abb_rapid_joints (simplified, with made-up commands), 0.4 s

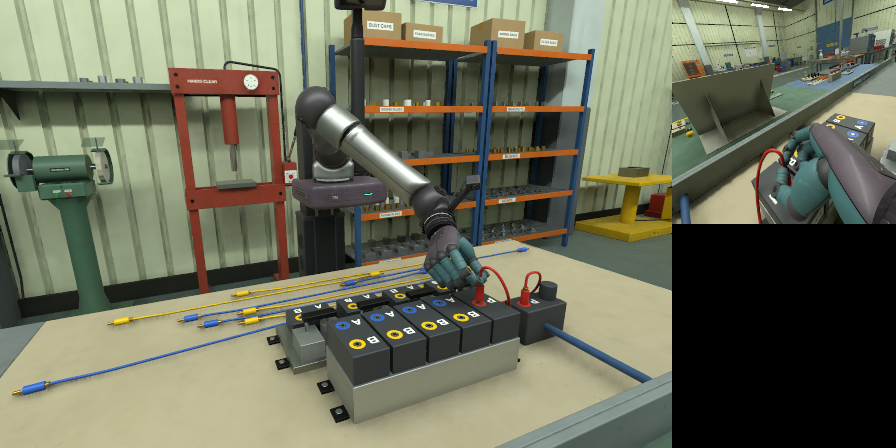R joints 27 71 48 84 34 -53 -8, 777 -14 955, 71 25 -66, 46 -87 17, 0, tips 20 36 105, 21 55 107, 7 44 71, -10 40 64, -21 39 57. Torso joints 744. Base. Camera 1193 -436 1212, -90 35 -25, 37 93 -3
MoveAbsJ [27.3,71.3,47.8,84.4,34.0,-52.9,-7.7], v10, fine, tool0;
g_MoveTo 0.0;
Set_thumb [20.1,36.1,104.8];
Set_index [20.9,55.1,107.2];
Set_middle [6.6,43.9,71.2];
Set_ring [-9.8,40.3,63.5];
Set_little [-21.3,39.3,57.1];
Set_torso [744.5];
Set_base [0.0,0.0,0.0];

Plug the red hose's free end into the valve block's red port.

MoveAbsJ [26.5,73.7,46.7,83.2,32.1,-53.2,-6.2], v50, fine, tool0;
Set_thumb [18.8,42.3,102.4];
Set_index [20.4,47.9,103.8];
Set_middle [6.6,44.0,66.5];
Set_ring [-9.8,40.3,58.9];
Set_little [-20.8,39.5,53.7];
Set_base [0.1,0.0,0.0];
